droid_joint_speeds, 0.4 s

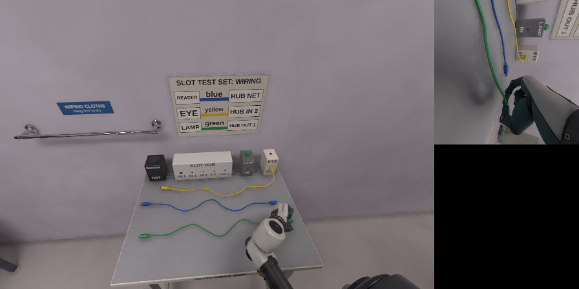R joints -18 11 106 -48 -68 16, 301 -432 36, -23 -73 -64, 96 -29 0, 2, tips 17 33 107, 22 56 109, 7 44 63, -10 42 57, -22 41 52. Torso joints 411. Base. Camera 73 -36 706, 73 -29 -62, -37 -93 0

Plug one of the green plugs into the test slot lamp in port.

[-0.10, 0.16, 0.29, 0.33, 0.27, -0.44, 1.00, 0.000, 0.000, 0.000, 0.000, 0.000, 0.000, 0.000, 0.003, 0.000, 0.000, 0.005, -0.002, -0.001, 0.002, -0.002, 0.000, 0.000, 0.000, 0.000]
